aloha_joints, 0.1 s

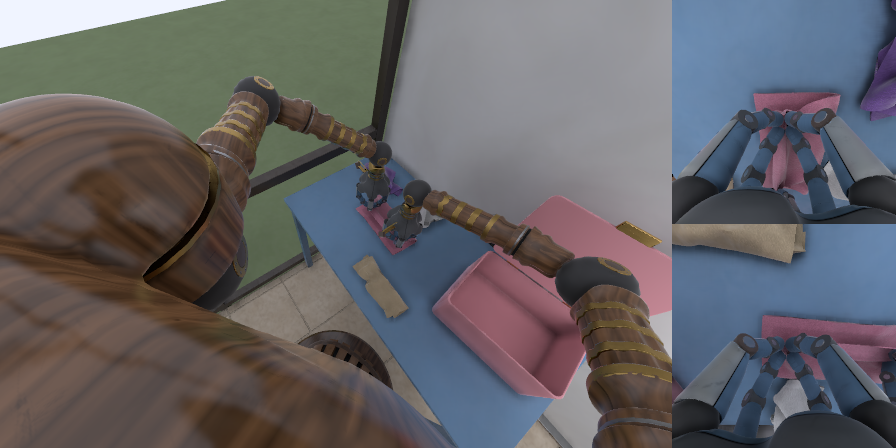R joints 11 65 -102 84 66 -77 53, 604 107 841, 0 0 -100, 90 43 0, 11, tips 0 -13 178, 14 3 178, 1 18 175, -12 3 177. L joints 42 82 -123 87 83 -57 -108, 694 281 836, 0 0 -100, 92 40 0, 10, tips 0 15 179, 14 -1 179, -2 -14 179, -16 1 180. Torso joints 458. Base. Head 35 58. Camera 95 42 1684, 43 30 -85, 57 -82 0
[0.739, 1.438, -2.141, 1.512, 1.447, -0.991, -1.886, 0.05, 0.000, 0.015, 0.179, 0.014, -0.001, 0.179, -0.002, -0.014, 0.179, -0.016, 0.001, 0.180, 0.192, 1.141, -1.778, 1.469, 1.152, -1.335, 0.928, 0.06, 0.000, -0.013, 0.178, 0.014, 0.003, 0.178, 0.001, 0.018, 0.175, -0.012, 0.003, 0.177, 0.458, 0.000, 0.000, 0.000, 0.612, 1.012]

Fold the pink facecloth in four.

[0.741, 1.435, -2.144, 1.511, 1.440, -0.989, -1.885, 0.00, 0.000, 0.007, 0.174, 0.002, 0.000, 0.172, 0.000, -0.002, 0.172, -0.002, 0.000, 0.172, 0.192, 1.138, -1.780, 1.470, 1.148, -1.335, 0.933, 0.00, 0.000, -0.007, 0.174, 0.003, 0.000, 0.173, 0.000, 0.016, 0.174, -0.004, 0.000, 0.173, 0.458, 0.000, 0.000, 0.000, 0.611, 1.012]
